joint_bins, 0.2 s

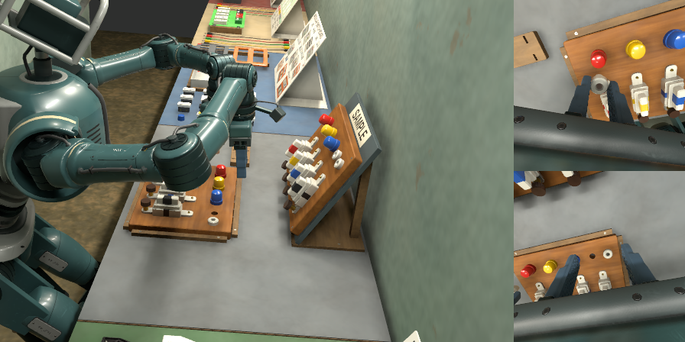R joints 111 41 -89 102 -77 100 -103, 453 -173 979, 10 -2 -100, -27 -96 -1, 60. L joints 99 25 -84 96 99 -99 29, 445 70 923, 0 1 -100, -68 -73 -1, 24. Torso joints 260. Base. Camera 141 -1335 1595, 25 85 -46, 97 -24 8

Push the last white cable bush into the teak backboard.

129 149 129 126 129 137 108 140 130 103 128 117 131 131 126 0 127 128 128 128
